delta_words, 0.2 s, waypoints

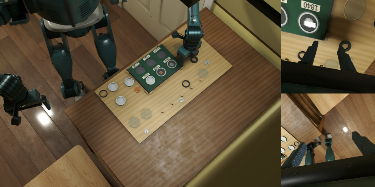R -390 1046 379, 0 100 0, -96 0 -27, 110. L 237 1270 732, 0 100 0, 75 0 66, 48. Base. Camera 2141, 1 92 40, 100 -1 0

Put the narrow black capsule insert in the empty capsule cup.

R right 0 L right 36 down 7 away 21 tipaway 0 B500500500
